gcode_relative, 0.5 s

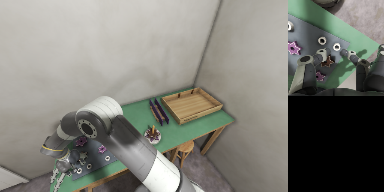R 344 517 65, 0 -1 -100, -63 77 -1, 33, tips 0 -29 176, 30 125 157, 0 27 178, -30 124 157. Base. Camera 25 145 854, 77 -11 -63, -15 -99 0

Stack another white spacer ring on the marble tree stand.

G91 G1 X-1.4 Y2.7 Z-2.1 A0.0 B0.0 C0.0 S33.6
